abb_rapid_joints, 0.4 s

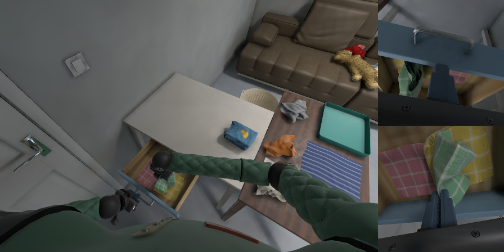R joints 36 14 -90 100 -144 78 114, 434 194 794, 0 15 -99, -45 -88 -13, 2. L joints -15 64 -52 124 -3 -42 52, 322 299 780, 42 -21 -88, 45 89 0, 0. Torso joints 938. Base. Head 6 53. Camera 131 13 1688, 59 6 -80, 10 -100 0
T_ROB_R: MoveAbsJ [36.1,13.9,-89.6,100.2,-143.7,78.4,114.2], vmax, fine, tool0;
T_ROB_R: g_MoveTo 2.5;
T_ROB_L: MoveAbsJ [-14.7,63.9,-52.4,124.1,-3.3,-42.2,51.9], vmax, fine, tool0;
T_ROB_L: g_MoveTo 0.0;
Set_torso [937.9];
Set_base [0.0,0.0,0.0];
Set_head [5.6,53.3];

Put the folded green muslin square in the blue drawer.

T_ROB_R: MoveAbsJ [37.2,9.6,-89.2,95.0,-140.8,82.0,113.4], vmax, fine, tool0;
T_ROB_R: g_MoveTo 0.0;
T_ROB_L: MoveAbsJ [-14.7,63.8,-52.4,124.2,-3.4,-42.3,51.9], vmax, fine, tool0;
Set_base [-0.2,0.1,0.0];
